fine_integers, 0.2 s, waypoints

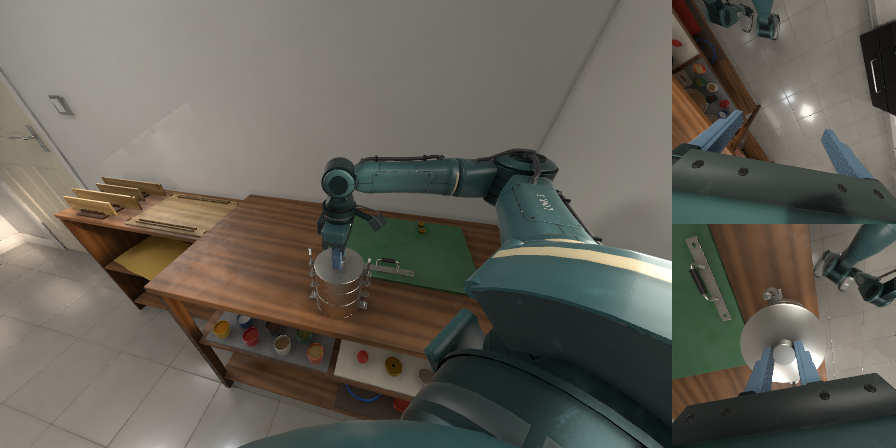R 399 -298 165, -1 0 -100, -62 78 0, 29. L 388 309 334, 0 0 -100, 0 100 0, 110. Base. Head -38 36. Camera 98 -54 548, 64 -50 -59, -61 -79 0
39919,-29801,16493,10311,-29599,26,2888,38787,30862,33395,-19,31408,3,11000,0,0,0,-6624,6268

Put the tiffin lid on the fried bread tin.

39937,-29809,16492,10324,-29609,-7,4288,38780,30874,33361,-18,31410,5,11000,59,-6,2,-6619,6269
